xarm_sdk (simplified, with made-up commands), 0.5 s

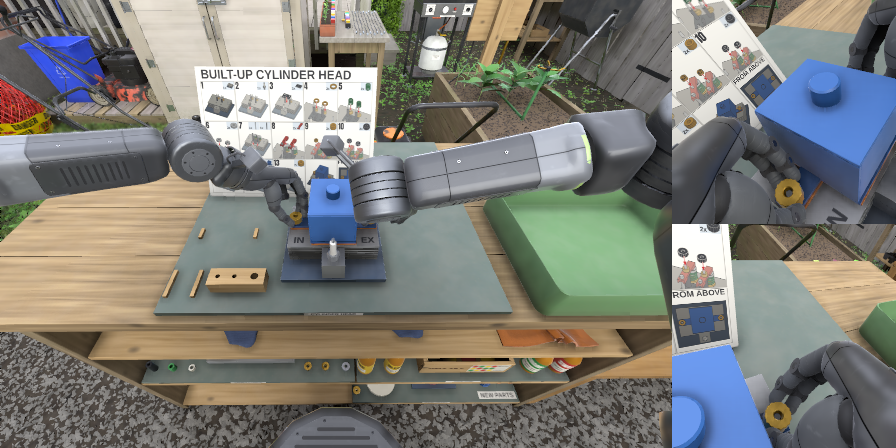R 460 -72 99, 25 23 -94, 69 -72 1, 18, tips 15 30 124, 24 63 125, 6 63 125, -10 41 57, -22 41 52. L 463 83 98, -19 -29 -94, -85 53 1, 18, tips 15 -30 124, 24 -62 126, 6 -63 125, -10 -41 57, -22 -41 52. Base. Head 0 45. Camera 72 0 495, 68 0 -73, 0 -100 0
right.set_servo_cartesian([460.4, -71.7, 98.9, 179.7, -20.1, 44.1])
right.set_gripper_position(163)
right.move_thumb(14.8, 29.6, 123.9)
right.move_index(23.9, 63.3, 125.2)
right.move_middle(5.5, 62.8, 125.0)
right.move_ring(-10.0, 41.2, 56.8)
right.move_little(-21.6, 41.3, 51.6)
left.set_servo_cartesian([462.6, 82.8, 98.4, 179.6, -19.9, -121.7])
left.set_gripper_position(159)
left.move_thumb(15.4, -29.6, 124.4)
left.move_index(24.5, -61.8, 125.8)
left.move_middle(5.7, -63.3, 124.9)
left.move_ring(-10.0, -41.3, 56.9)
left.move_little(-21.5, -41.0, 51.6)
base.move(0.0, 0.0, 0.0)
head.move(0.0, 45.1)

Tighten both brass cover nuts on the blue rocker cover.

right.set_servo_cartesian([461.0, -73.5, 99.4, 180.0, -19.6, 58.0])
right.set_gripper_position(219)
right.move_thumb(14.5, 26.9, 124.2)
right.move_index(24.1, 65.7, 125.1)
right.move_middle(5.5, 65.5, 125.0)
right.move_ring(-9.4, 40.7, 57.8)
right.move_little(-21.1, 40.8, 52.1)
left.set_servo_cartesian([461.6, 82.3, 97.3, 179.8, -20.1, -108.0])
left.set_gripper_position(216)
left.move_thumb(15.5, -26.3, 124.8)
left.move_index(24.7, -65.6, 126.0)
left.move_middle(5.7, -67.4, 125.0)
left.move_ring(-9.9, -40.8, 58.0)
left.move_little(-21.4, -40.7, 53.1)
base.move(0.0, 0.1, 0.0)
